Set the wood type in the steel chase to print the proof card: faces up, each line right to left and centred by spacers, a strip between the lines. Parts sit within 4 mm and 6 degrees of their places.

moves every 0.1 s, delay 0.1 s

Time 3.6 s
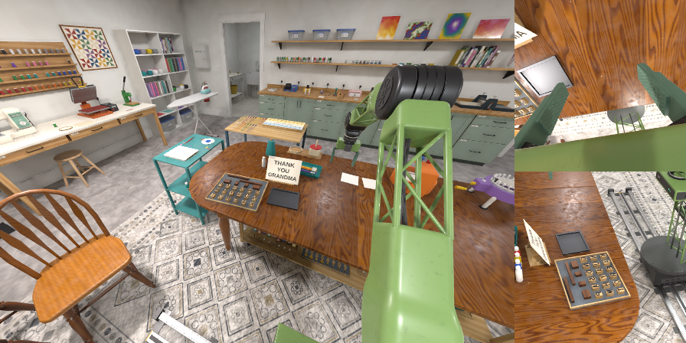C537 R625641458500600500592500462104e595526359

hold
B500502504
B500508516
B500516531
B501523546
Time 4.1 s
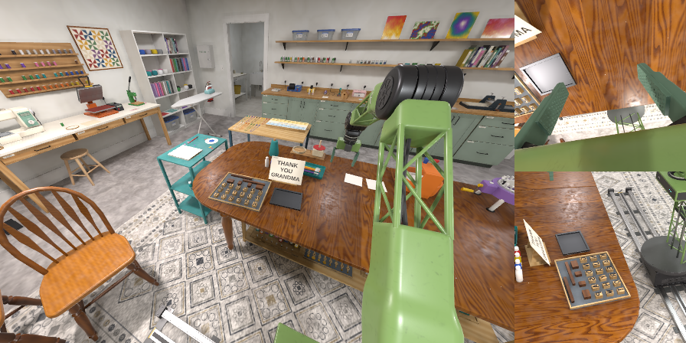C537 R625641458500600500592500462104e597526358

B502529558
B502534566
B504537571
B507537573
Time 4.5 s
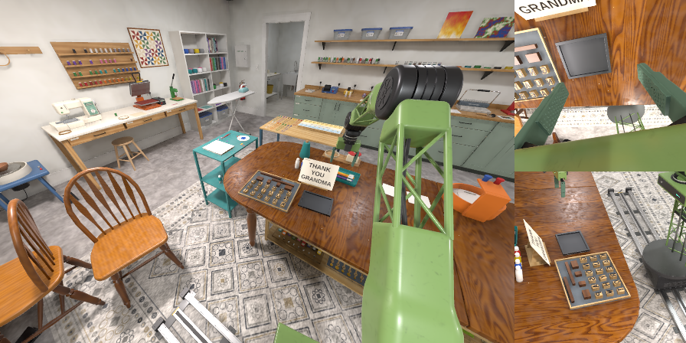C537 R625641458500600500592500462104e600526357

B509535571
B510531565
B509526556
B508520543
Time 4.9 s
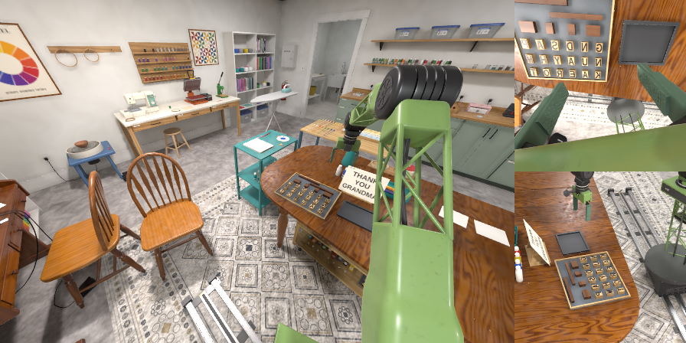C537 R625641458500600500592500462104e599526357

B506513529
B503506514
hold
hold
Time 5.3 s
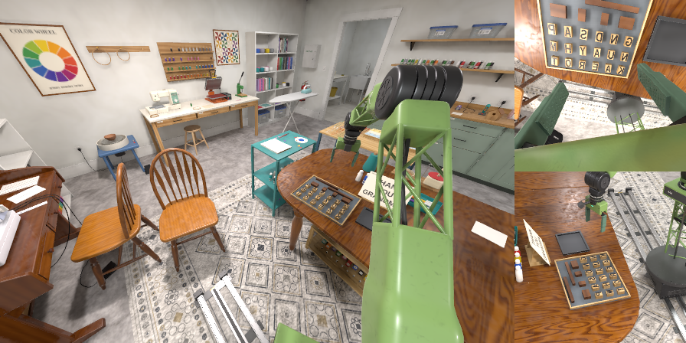C537 R625641458500600500592500462104e595526359

hold
hold
hold
hold
R502500501500496500460
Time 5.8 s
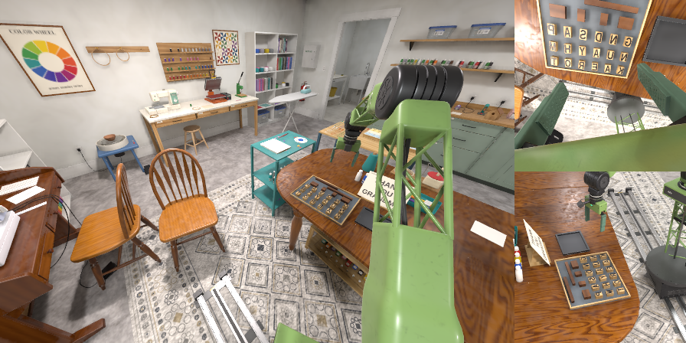C537 R625641458500600500592500462104e595526359

R505502501500491500460
R509506502500487500460
R513510504500486500460
R515516506500485500460
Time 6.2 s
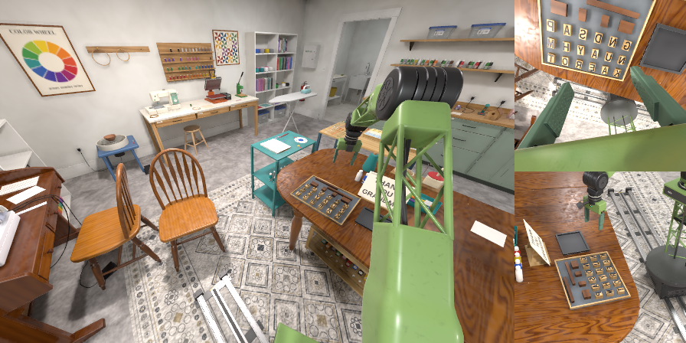C537 R627642458500600500596500473077e596527360

R516520506500485500460
R517525506500485500473
R518528505500485500500
R517531505500485500500
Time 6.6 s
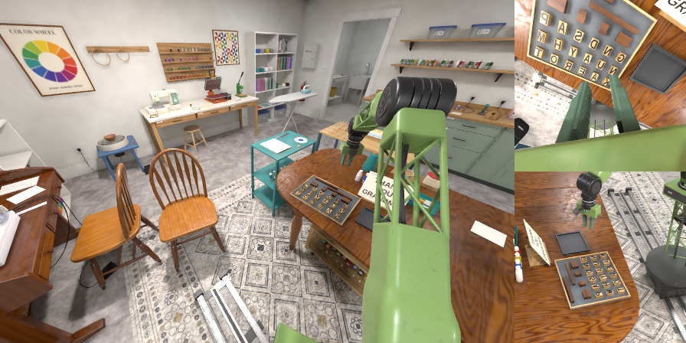C537 R634651461500600500600500495021e601534364

R516533506500485500500
R516537506500485500500
R517540506501485499500
R517542505501485499500
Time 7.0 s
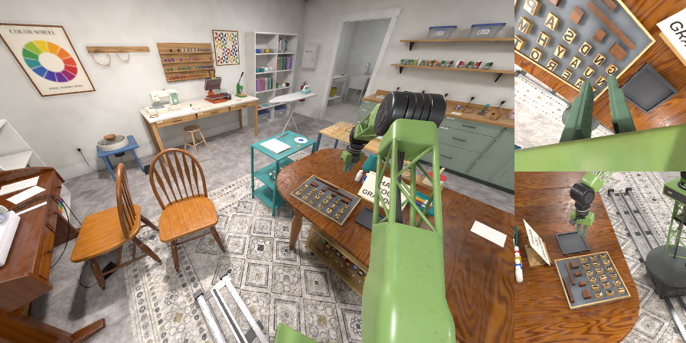C537 R641665463500600499598500517021e607544370

R516543505500485500500
R517548506500485500500
R517550506500485500500
R516551505500485500500
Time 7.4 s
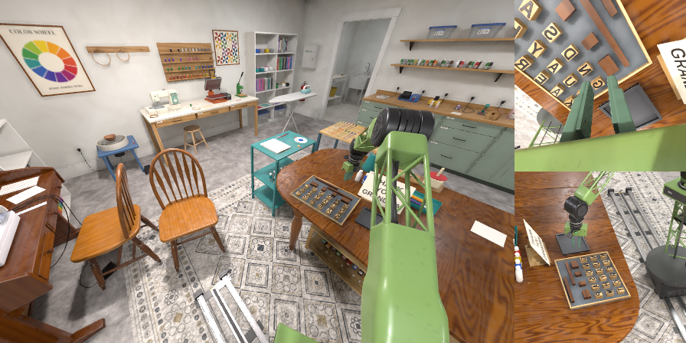C537 R648684465500600499592500539021e613557376

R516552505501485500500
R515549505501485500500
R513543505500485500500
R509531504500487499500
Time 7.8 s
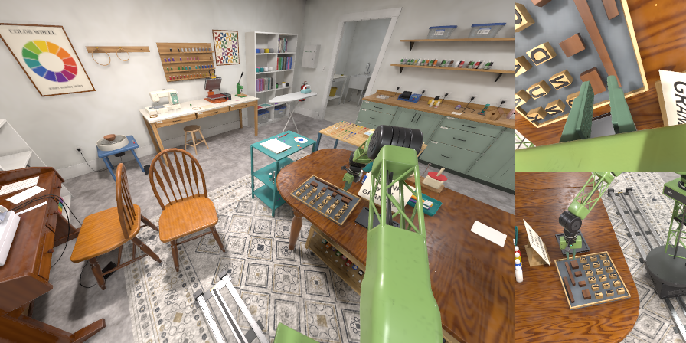C537 R655706468500600500581500559021e619573382

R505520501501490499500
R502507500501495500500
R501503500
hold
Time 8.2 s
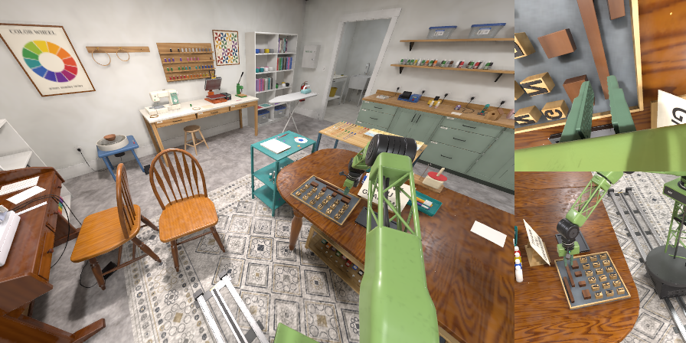C537 R658715469500600500571500570021e622581385

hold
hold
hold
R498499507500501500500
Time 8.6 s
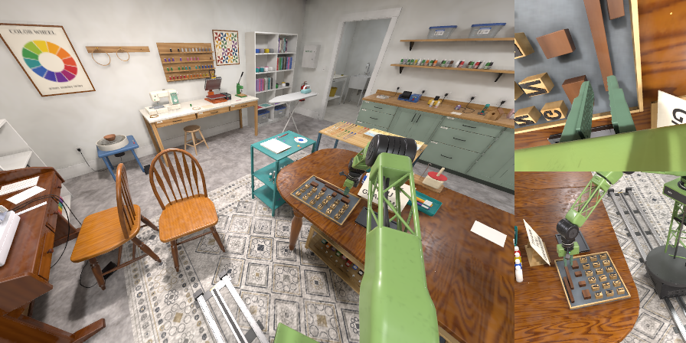C537 R658715469500600500572500570021e622581385

R495499515
R493502517500502500500
R494502515
R496501509500501499500
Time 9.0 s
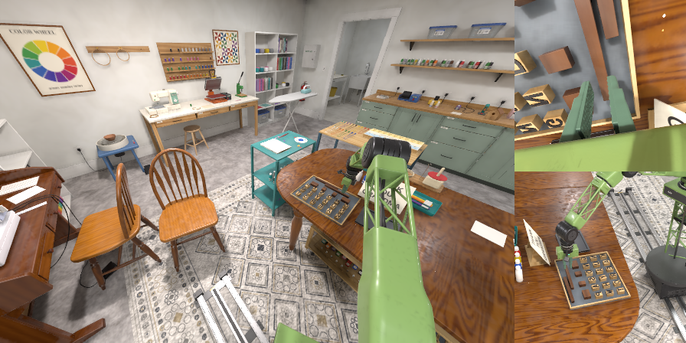C537 R656715474500600500573500568021e620585387

hold
hold
R501500500
hold
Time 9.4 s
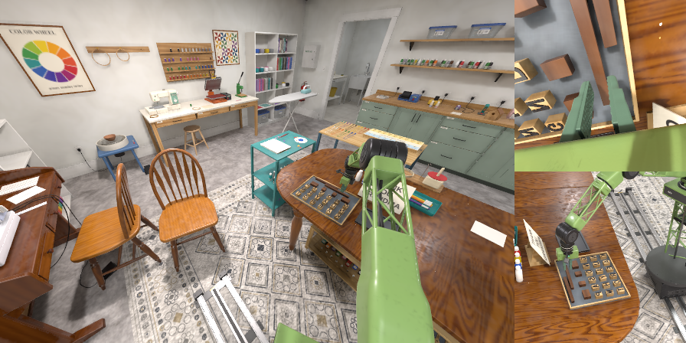C537 R655716476501600500573500568021e619586388

hold
hold
R501500500
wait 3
R500509500
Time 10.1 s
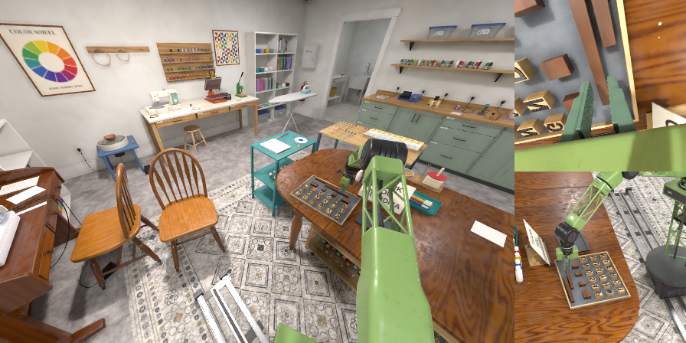C537 R656716476501600500573500568021e619587388

R500516500501501501500
R500516500
R500508499500500500500
R499505500
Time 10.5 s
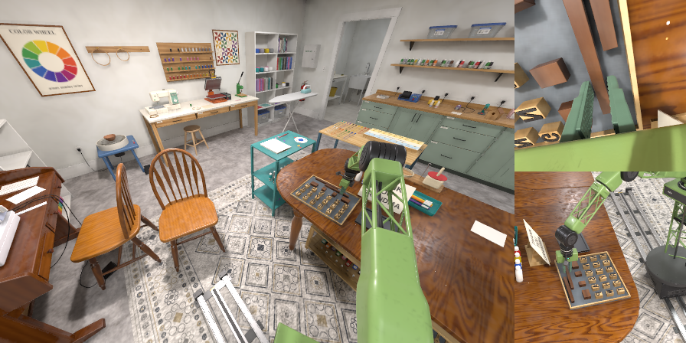C537 R656721476500600500574500567021e620590389

R500505500
hold
R500500500
R499500500500500500479
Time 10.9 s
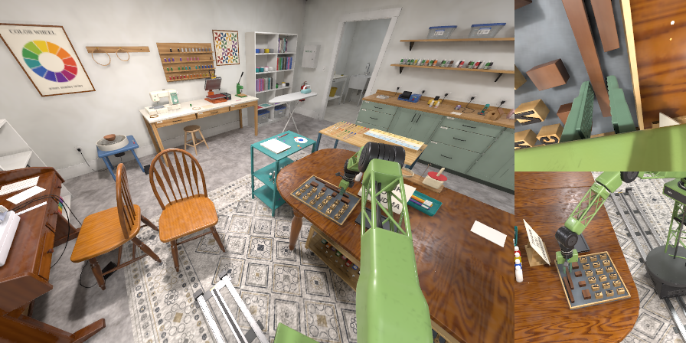C537 R656722476500600500574500568021e620591389

hold
R500500500
hold
R500499500
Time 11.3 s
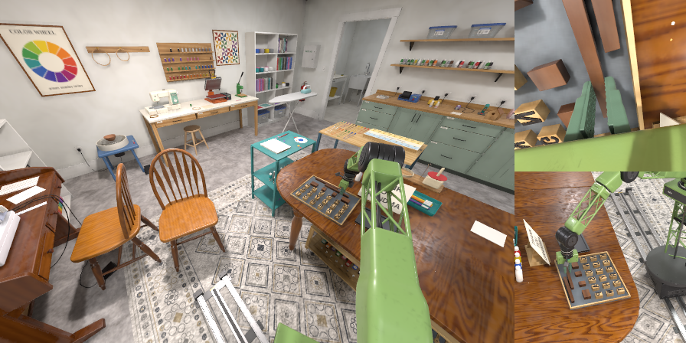C537 R655722476500600500574500568015e620591389

R500494500
R501488499
R504482495
R507479489
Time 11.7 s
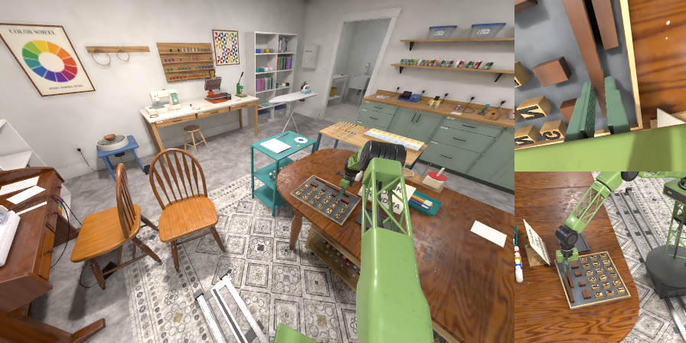C537 R656719475500600500574500568015e620589388

R514480478
R520484467500499501500
R525489461
R527493458500499500500
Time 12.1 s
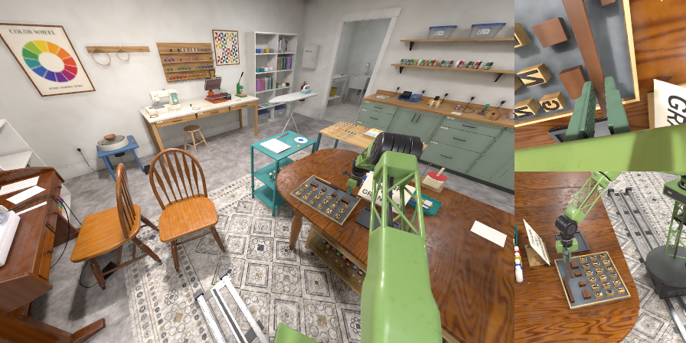C537 R662711464500600501573500568015e623578383

R527497458500499500500
R527499458
R527500458500499501500
R526500458
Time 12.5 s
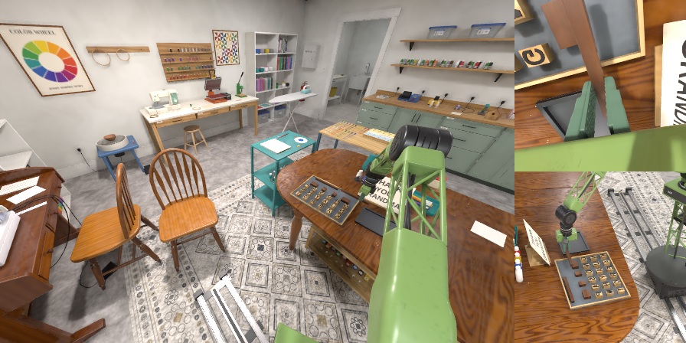C537 R674710446499600501572500569015e632568374

R527499457
R527500458500500500500
R527501458500499500500
R526502459
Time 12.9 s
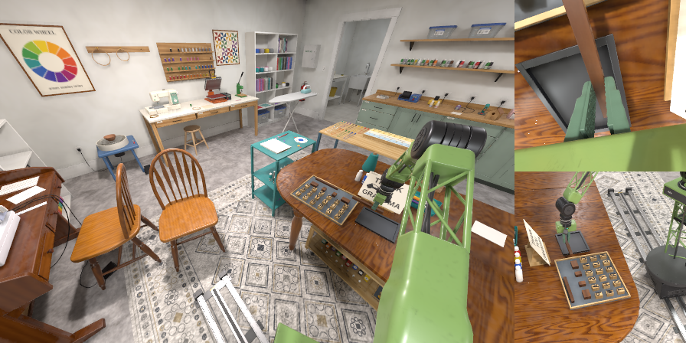C537 R685710428499600502572500570015e642562364

R523506462500499500500
R520508468
R515511477
R509512486500500501500
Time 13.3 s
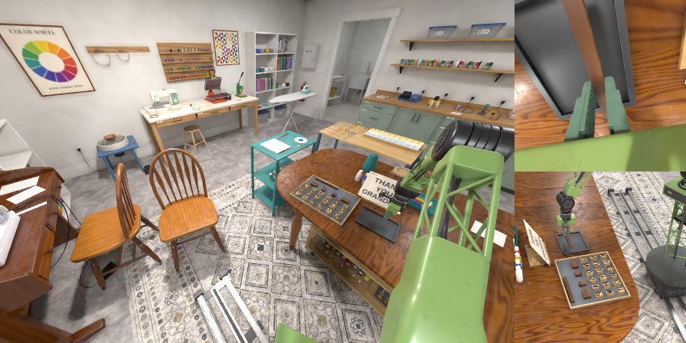C537 R695713413499600502571499571015e650559356

R504509493
hold
hold
hold
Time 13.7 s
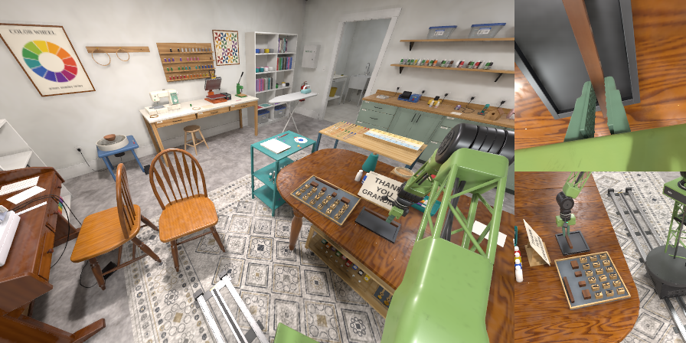C537 R696716410498600502571500571015e654561355

R500509501500499500500
R501516501
R502514500
R502504498
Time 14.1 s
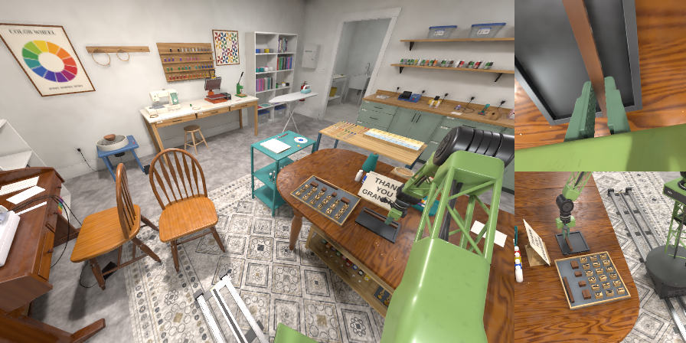C537 R696721410498600502570500571015e654563356

R501502498500500499500
R501506500
R500506500499500498500
R500504500499500498500
